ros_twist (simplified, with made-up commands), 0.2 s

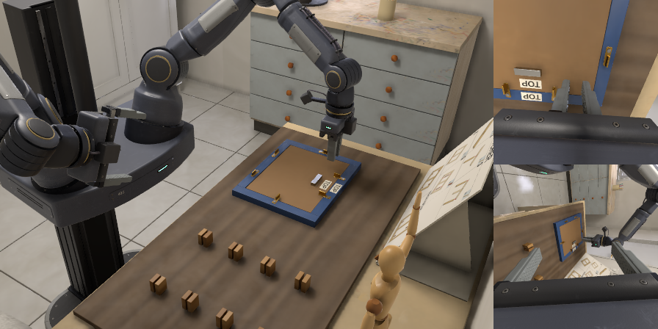R 373 -173 294, -10 88 -47, -6 47 88, 110. L 516 355 72, 0 0 -100, -13 99 0, 18. Base. Camera 1030 -653 794, -52 64 -56, 78 63 1

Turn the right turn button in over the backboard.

right_twist: {linear: {x: -0.002, y: 0.003, z: 0.001}, angular: {x: 0.00, y: 0.00, z: 0.00}}
right_gripper: {position: 0.110}
left_twist: {linear: {x: -0.134, y: 0.131, z: 0.003}, angular: {x: 0.00, y: -0.01, z: -0.03}}
left_gripper: {position: 0.018}
cmd_vel: {linear: {x: 0.000, y: 0.000}, angular: {z: 0.00}}
